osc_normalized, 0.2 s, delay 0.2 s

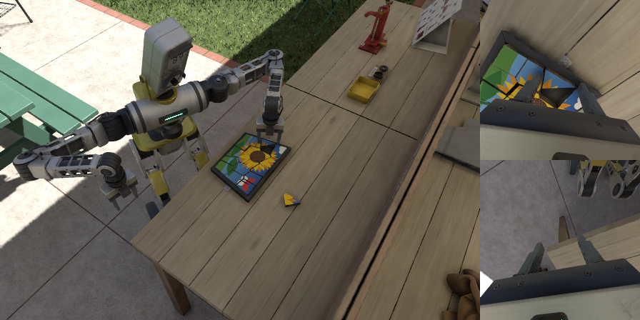R 301 -280 109, 0 0 -100, -27 96 0, 65. L 256 354 42, 0 0 -100, 55 84 0, 72. Base. Camera 1096 -257 1173, -55 31 -78, 49 87 0

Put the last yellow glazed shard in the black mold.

[0.000, 0.000, 0.000, 0.000, 0.000, 0.000, -0.19, -0.001, 0.001, 0.029, 0.000, 0.000, 0.000, -0.40, 0.000, 0.000, 0.000]
